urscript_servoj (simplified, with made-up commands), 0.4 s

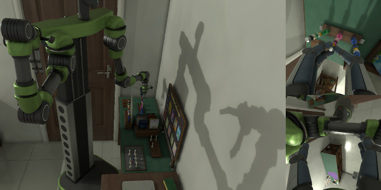R joints 58 78 109 4 108 -3, 188 -404 1703, -23 36 -90, 56 -71 -42, 126, tips 0 -75 146, 12 74 147, -12 74 147. L joints 90 11 70 19 -98 50, 93 653 890, -20 16 -97, 74 -63 -26, 0, tips 0 8 145, 12 -10 147, -12 -5 146. Torso joints 832. Base. Camera 1021 -940 2165, -42 71 -56, 83 55 9
right: servoj([1.0111, 1.3559, 1.9105, 0.0677, 1.8804, -0.0600])
right: rq_move(0)
right: set_thumb([0.000, -0.075, 0.146])
right: set_index([0.012, 0.074, 0.147])
right: set_middle([-0.012, 0.074, 0.147])
left: servoj([1.5629, 0.1913, 1.2262, 0.3354, -1.7048, 0.8714])
left: rq_move(255)
left: set_thumb([0.000, 0.008, 0.145])
left: set_index([0.012, -0.010, 0.147])
left: set_middle([-0.012, -0.005, 0.146])
set_torso([0.832])
set_base([0.000, 0.000, 0.0000])

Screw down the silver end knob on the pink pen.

left: servoj([1.5448, 0.2029, 1.2104, -0.0878, -1.8572, -0.1944])
left: set_thumb([0.000, 0.002, 0.142])
left: set_index([0.012, -0.003, 0.144])
left: set_middle([-0.012, -0.002, 0.144])
set_base([0.000, 0.000, -0.0003])
